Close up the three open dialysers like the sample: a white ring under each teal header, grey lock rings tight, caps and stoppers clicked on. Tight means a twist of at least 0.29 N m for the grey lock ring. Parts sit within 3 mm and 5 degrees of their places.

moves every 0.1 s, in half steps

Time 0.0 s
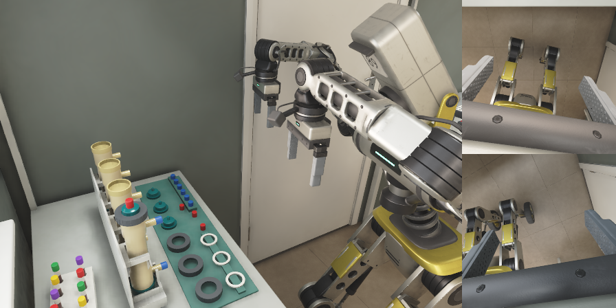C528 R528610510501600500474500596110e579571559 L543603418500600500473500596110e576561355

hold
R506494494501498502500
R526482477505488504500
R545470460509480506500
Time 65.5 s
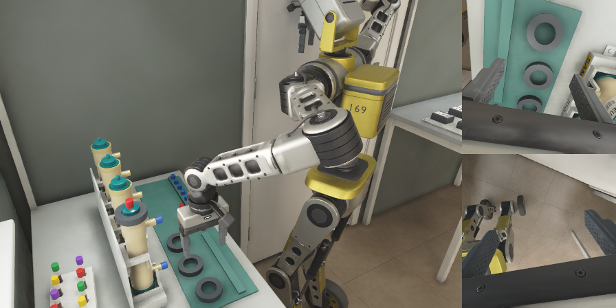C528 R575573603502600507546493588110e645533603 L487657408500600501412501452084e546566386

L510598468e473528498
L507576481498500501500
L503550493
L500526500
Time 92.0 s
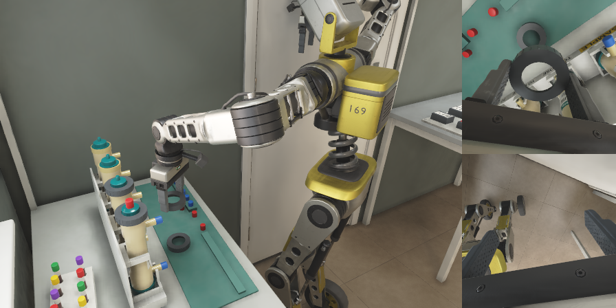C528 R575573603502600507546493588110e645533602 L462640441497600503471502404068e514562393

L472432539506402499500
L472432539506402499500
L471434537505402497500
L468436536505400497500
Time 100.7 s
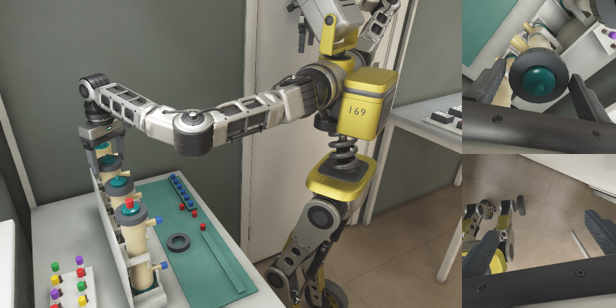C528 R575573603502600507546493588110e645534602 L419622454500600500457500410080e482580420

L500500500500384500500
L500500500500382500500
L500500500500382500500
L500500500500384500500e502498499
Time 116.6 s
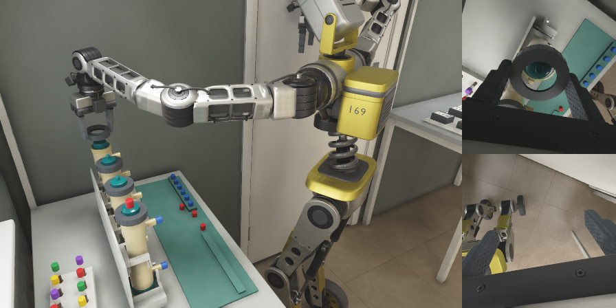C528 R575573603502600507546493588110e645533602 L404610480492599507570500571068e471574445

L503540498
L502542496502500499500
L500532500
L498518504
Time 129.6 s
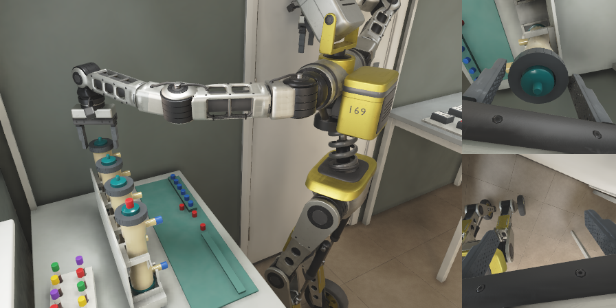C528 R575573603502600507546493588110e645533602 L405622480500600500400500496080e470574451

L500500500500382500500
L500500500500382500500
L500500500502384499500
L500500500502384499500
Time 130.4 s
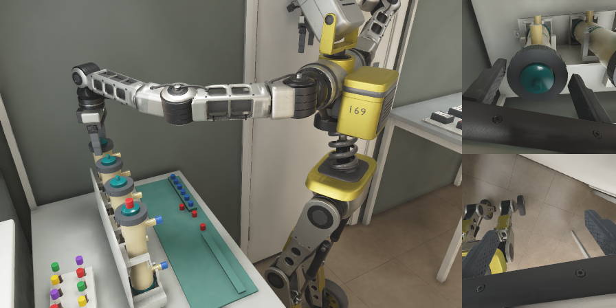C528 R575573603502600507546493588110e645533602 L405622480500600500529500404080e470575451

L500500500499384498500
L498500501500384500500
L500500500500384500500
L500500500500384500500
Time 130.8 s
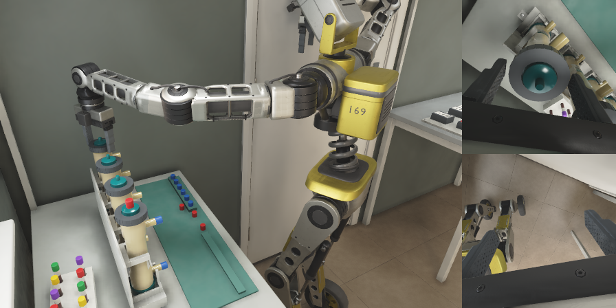C528 R575573603502600507546493588110e645533602 L405622480500600500591500459080e470576451

L500500500500382500500
L500500500500382500500
L500500500500386500500
L500500500499402498500
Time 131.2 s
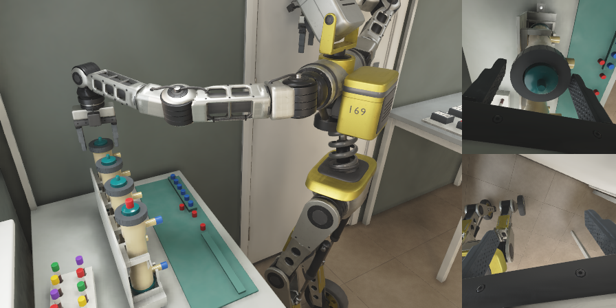C528 R575573603502600507546493588110e645533602 L405621480500600500591500542080e470576451

L500500500499424498500
L500500500500458500500
L502500499500486500475
L502500499500498500500
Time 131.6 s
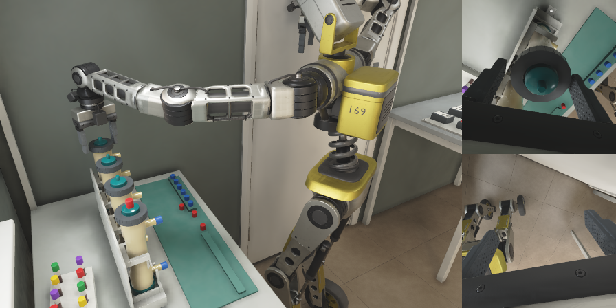C528 R575573603502600507546493588110e645533602 L405622480500600500570500571080e470576452

hold
hold
hold
hold
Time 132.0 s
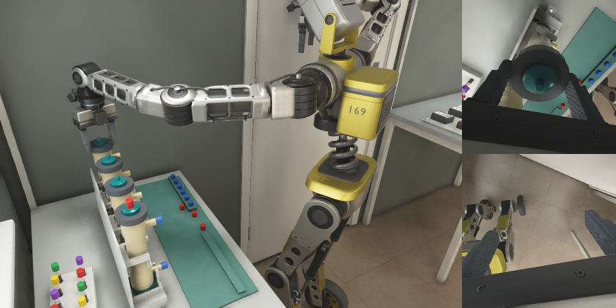C528 R575573603502600507546493588110e645533602 L405621480500600500570500571067e470576452

hold
hold
L500500500500528500500
L500502500500560500500
L500502500500588500500
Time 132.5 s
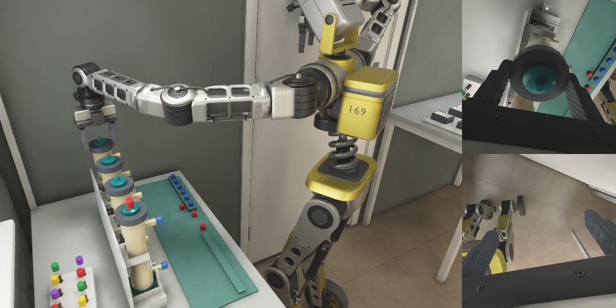C528 R575573603502600507546493588110e645533602 L405621480500600500588500548067e470576452

L500502500500606500500
L500502500500616500500
L500502500500618500500
L500502500500618500500
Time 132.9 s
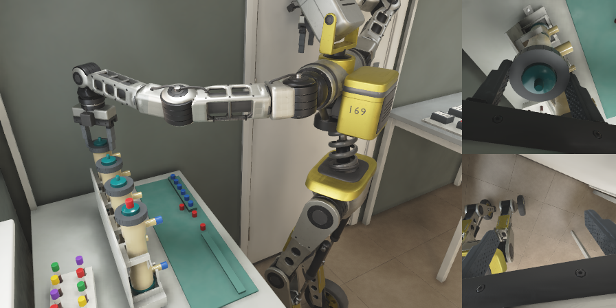C528 R575573603502600507546493588110e645533602 L405622480499600500594501467067e470576451

L500502500499616498500
L500502500499616498500
L502500499499618498500
L501500497500618500500
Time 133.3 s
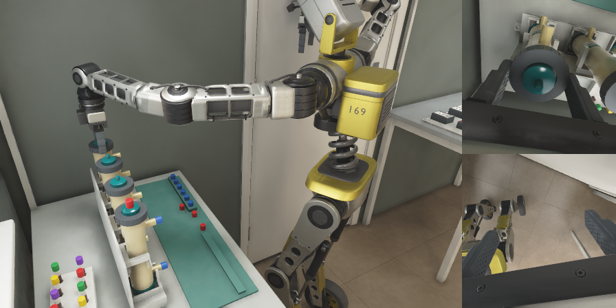C528 R575573603502600507546493588110e645533602 L405622480500600500537501407067e470575451

L501502497500618500500
L502502499499616498500
L500502500497616499500
L502502499497618499500
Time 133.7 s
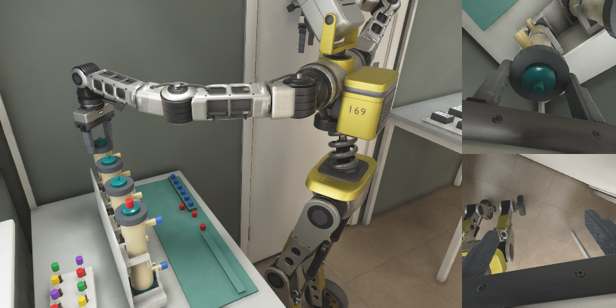C528 R575573603502600507546493588110e645533602 L405622480500600501464501407067e470575451

L501502497498618501500
L501502497498616501500
L499502498498616501500
L499502498498618501500
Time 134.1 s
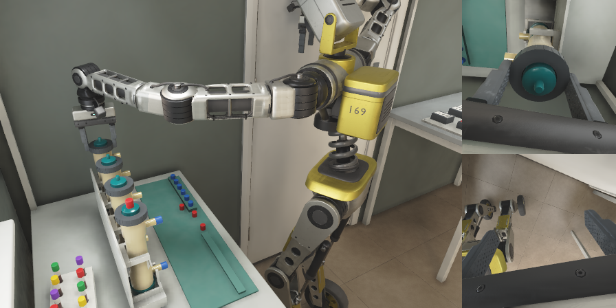C528 R575573603502600507546493588110e645533602 L405622480500600501403500477067e470575451

L499502498498618501500
L499502498498618501500
L499502498498616501500
L497502499498616501500
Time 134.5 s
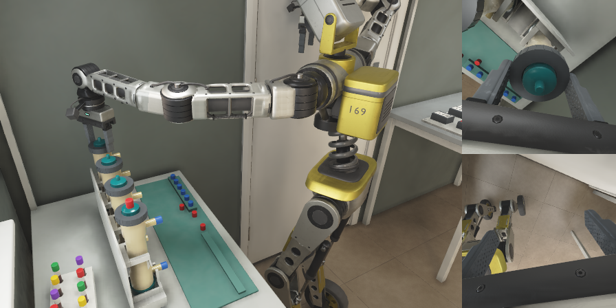C528 R575573603502600507546493588110e645533602 L405622480500600501419500558067e470574451

L497502499498618501500
L497502499498618501500
L497502499501614502500
L497502499501598502500
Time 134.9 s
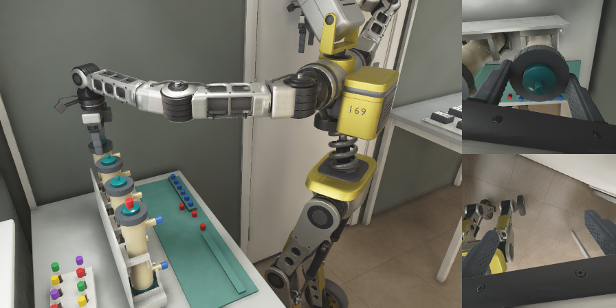C528 R575573603502600507546493588110e645533602 L405622480501600500489500599067e470574451

L497502499501576502500
L498502501500544500500
L498500501500516500513
hold
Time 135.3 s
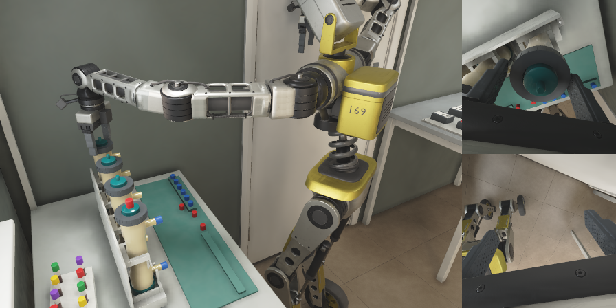C528 R575573603502600507546493588110e645533602 L405622480501600500516500599080e470574451

hold
hold
L501500502500496500500
L500500500500472500500
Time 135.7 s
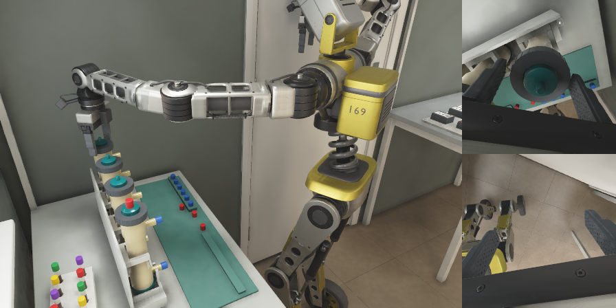C528 R575573603502600507546493588110e645533602 L405622480500600500513500599080e470574451

L500502500500442500500
L500500500500414500500
L500500500500394500500
L500500500500386500500
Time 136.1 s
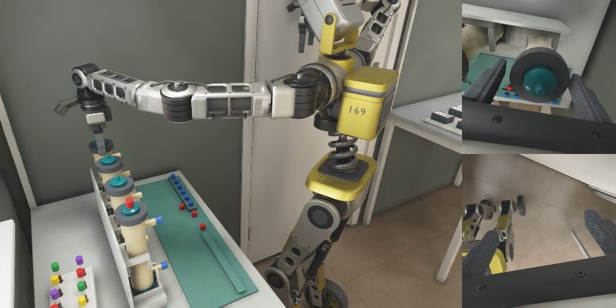C528 R575573603502600507546493588110e645533602 L405622480500600500458500591080e470574451

L500500500500384500500
L500500500500384500500
L500500500500386500500
L500500500500402500500
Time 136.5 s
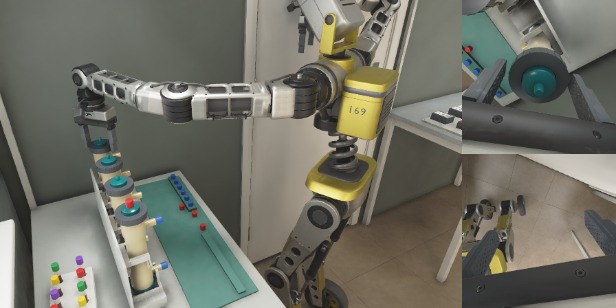C528 R575573603502600507546493588110e645533602 L405622480500600500402500520080e470574451

L500500500500424500500
L500500500500458500500
L500500500500486500475
L500500500500498500500
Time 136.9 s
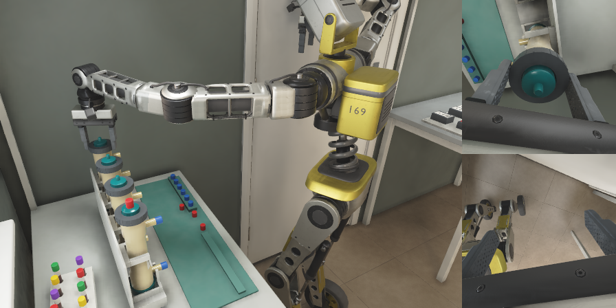C528 R575573603502600507546493588110e645533602 L405622480500600500400500494068e470575451

hold
hold
L500500500500506500500
L500500500500530500500
L500500500500558500500
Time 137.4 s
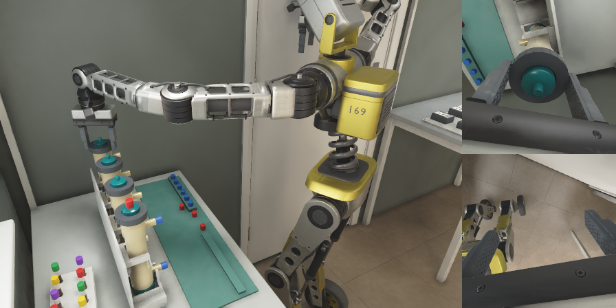C528 R575573603502600507546493588110e645533602 L405622480500600500400500502068e470574451

L500500500500586500500
L500500500500608500500
L500500500500616500500
L500500500500614500500
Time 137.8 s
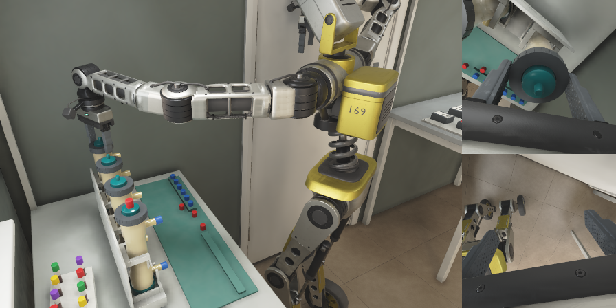C528 R575573603502600507546493588110e645533602 L405622480500600500427500568068e470574451

L502500499500594500500
L502500499500570500500
L500500500500552500500
L500500500499542498500
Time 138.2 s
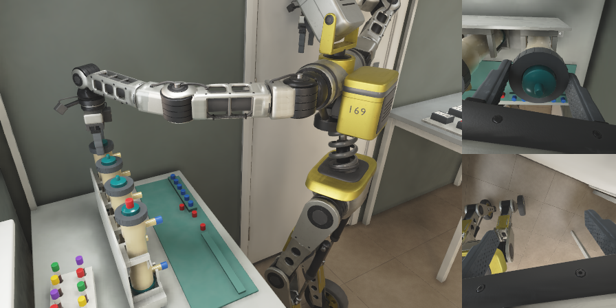C528 R575573603502600507546493588110e645533602 L405622480500600501474499597068e470574450

L500500500499534498500
L501500497500528500500
L502500496500520500500
hold
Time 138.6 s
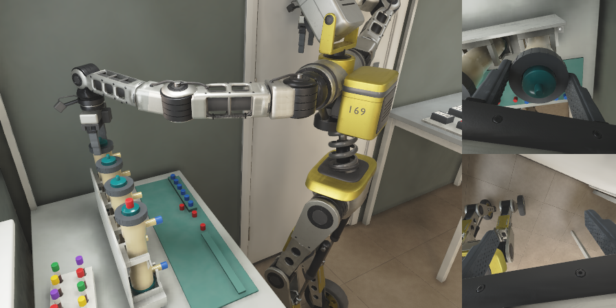C528 R575573603502600507546493588110e645533602 L404622480500600500490500599068e470574451

hold
hold
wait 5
L502500499498504501500
hold
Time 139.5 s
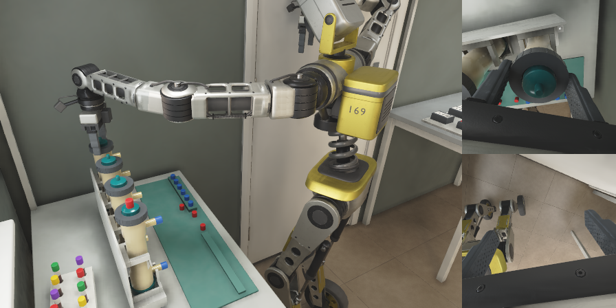C528 R575573603502600507546493588110e645533602 L404622480500600500492500600067e470574451

hold
hold
L501500497499504498513
hold
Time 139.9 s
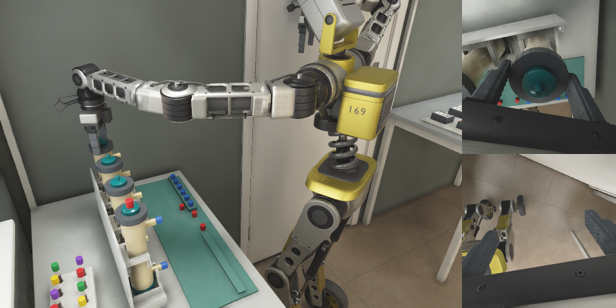C528 R575573603502600507546493588110e645533602 L404622480500600500492500600069e470574451

L501500497500502500500
hold
L500492500
L501474502
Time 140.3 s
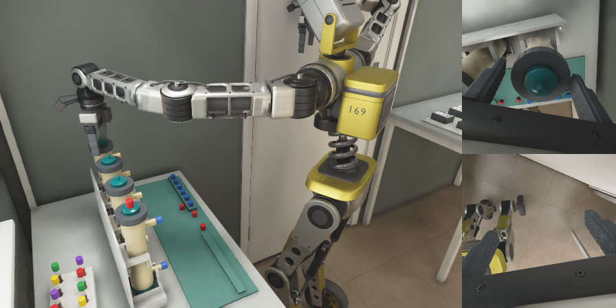C528 R575573603502600507546493589110e645533602 L405621480500600500493500600080e470574451

L507456500
L519444500500498500500
L539452502500496500460
L565472502500492500460
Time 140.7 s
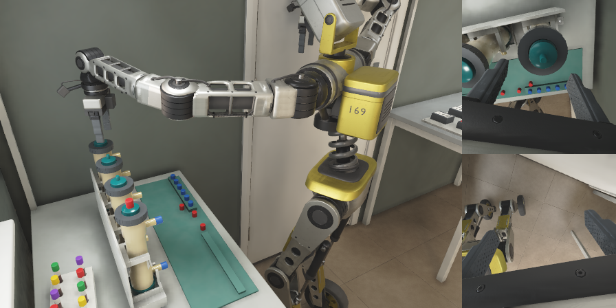C528 R575573603502600507546493588110e645533602 L409612480500600500492500600075e471570446

L587494500499490498460
L599510497499488498485
L606524495502486499500
L605536491502486499500
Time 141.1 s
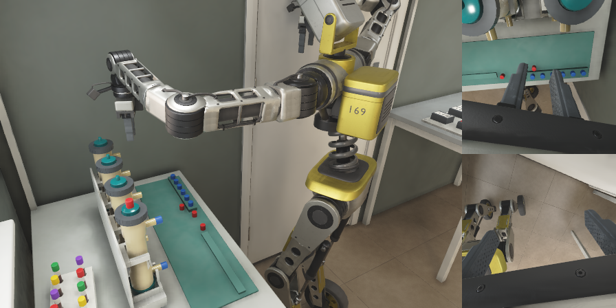C528 R575573603502600507546493589110e645533602 L429613480499600500483500599029e477574428

L600548487501486497500
L592560485501486497500
L584572480501486497500
L575580477501486497500
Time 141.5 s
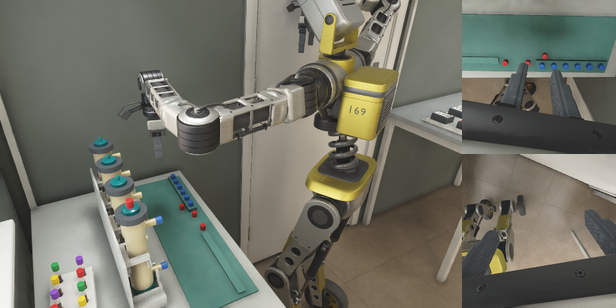C528 R575573603502600507546493588110e645533602 L450627476500600500472500596029e485576415

L569584475500486500500
L565586476500486500500
L564584474502486499500
L563586472502488499500
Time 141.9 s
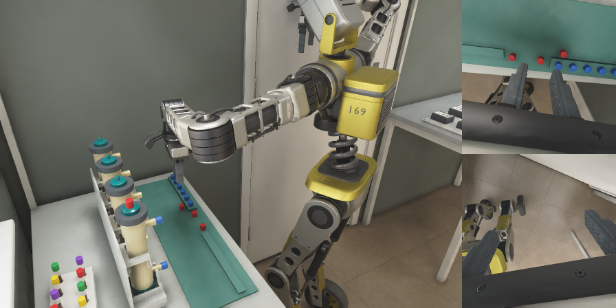C528 R575573603502600507546493588110e645533602 L464645470500600500463500593029e493577406

L561586473500488500500
L560586474499488498500
L555586475500488500500
L547588477500490500500
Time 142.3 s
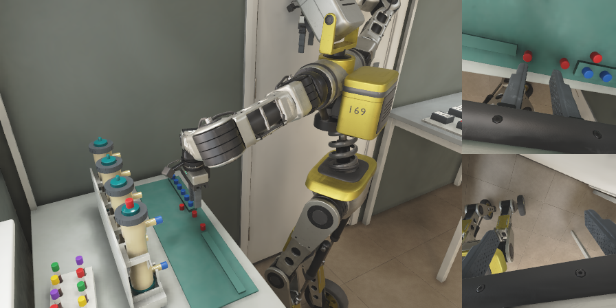C528 R575573603502600507546493588110e645533602 L477664465500600500455500589029e496577403

L535578485500492500500
L519558493
L508536497
hold
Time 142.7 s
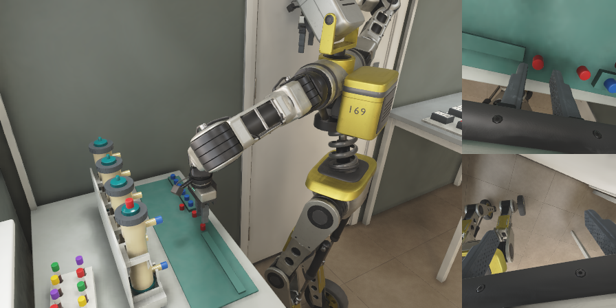C528 R575573603502600507546493588110e645533602 L480675463500600500452500588029e495581404

hold
hold
hold
L500510500
L502522499
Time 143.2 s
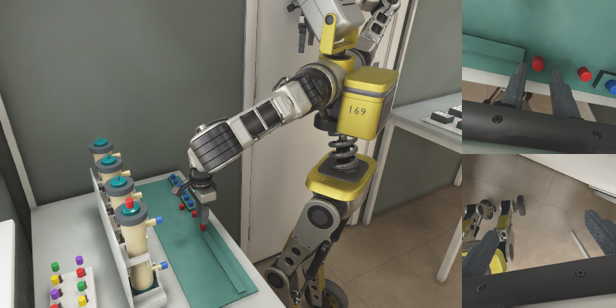C528 R575573603502600507546493588110e645533602 L480676463500600500453500588029e495581405

L502532499
L500534500
L500530500
L500522500
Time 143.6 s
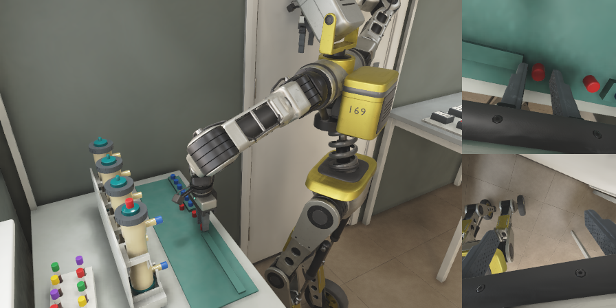C528 R575573603502600507546493588110e645533602 L481683463500600500452500588029e493584407

hold
L500504500
L500504500502500499471
hold
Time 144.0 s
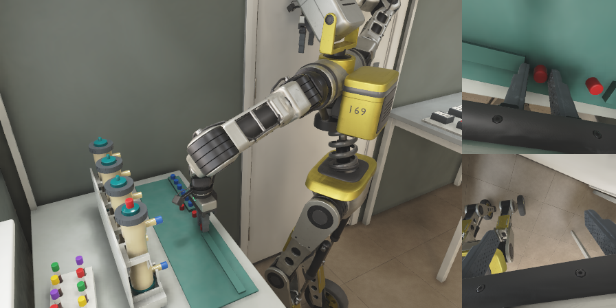C528 R575573603502600507546493589110e645533602 L481683462501600499452501588016e493584407

hold
hold
L499494503
L499478503
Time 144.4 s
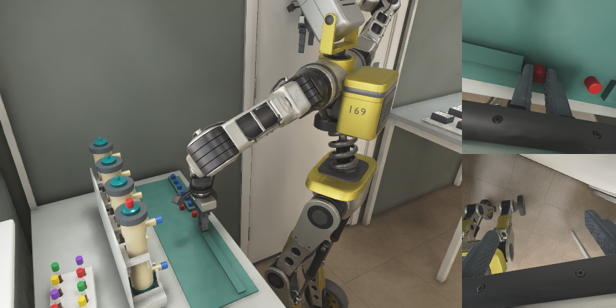C528 R575573603502600507546493588110e645533602 L481682463500600500452500588016e493584407

L497452499
L494428494
L485412488
L475406478
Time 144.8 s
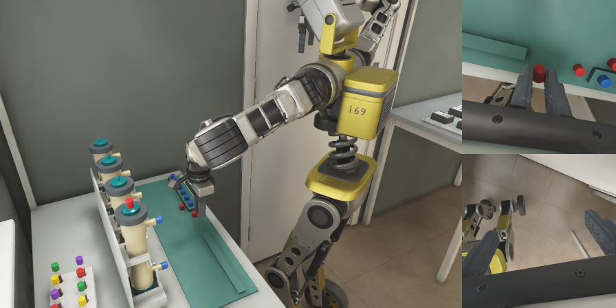C528 R575573603502600507546493588110e645533602 L478666461500600500452500588016e497578402

L467406471
L464408468
L464408468e536478475
L464408468e536488478
